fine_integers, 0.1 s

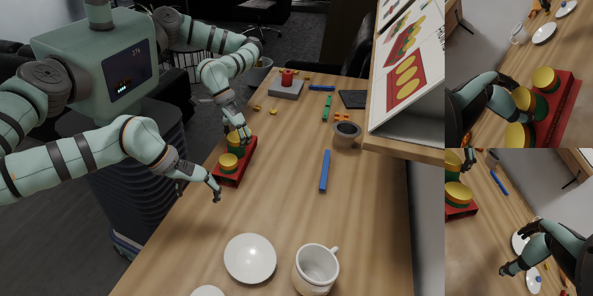R 461 -216 131, 0 0 -100, 94 34 0, 72, tips 12 -3 104, 18 81 105, 3 81 105. L 439 31 102, 0 1 -100, -95 32 0, 49, tips 13 -7 104, 18 -68 105, 3 -69 105. Base. Camera 713 -519 606, -38 65 -66, 88 46 -5
46112,-21586,13096,-17981,-25754,-41,7175,1237,-321,10436,1807,8135,10549,300,8094,10527,43854,3094,10161,-18260,25477,60,4886,1257,-693,10450,1755,-6792,10534,303,-6887,10521,0,0,0

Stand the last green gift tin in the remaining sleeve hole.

46095,-21586,13079,-17979,-25756,-37,7183,1243,-319,10439,1803,8122,10548,304,8112,10527,43819,3076,8266,-18269,25481,48,3395,1404,-2912,10135,1707,-5465,10330,342,-5957,10329,-1,-13,-4
